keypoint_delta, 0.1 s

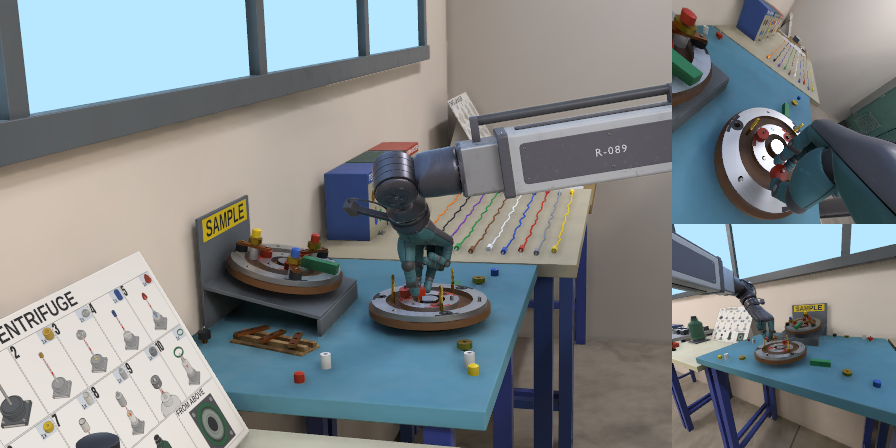R 120 439 1528, -1 100 0, 49 0 87, 14, tips 14 32 122, 24 62 123, 6 62 123, -8 28 64, -17 31 56. Base. Camera 1369, -1 21 98, 100 4 0

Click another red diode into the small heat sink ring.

R522504514508500513497500487t502518493i498493498m499491496r500500499l501500501 B500500500
